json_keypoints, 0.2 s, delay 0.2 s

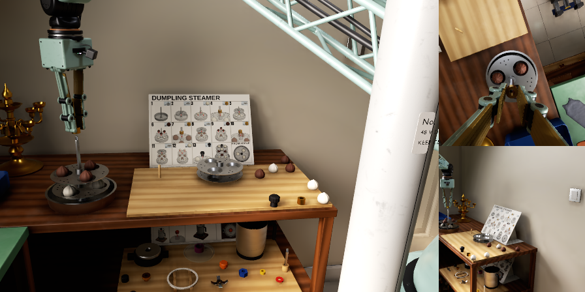R 812 648 255, 0 0 -100, -88 48 0, 24. Camera -272 401 546, 93 -16 -32, -16 -99 3
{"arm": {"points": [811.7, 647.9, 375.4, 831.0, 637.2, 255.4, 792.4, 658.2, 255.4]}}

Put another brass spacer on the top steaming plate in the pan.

{"arm": {"points": [812.6, 648.8, 357.3, 827.6, 640.3, 237.4, 797.3, 656.8, 237.3]}}
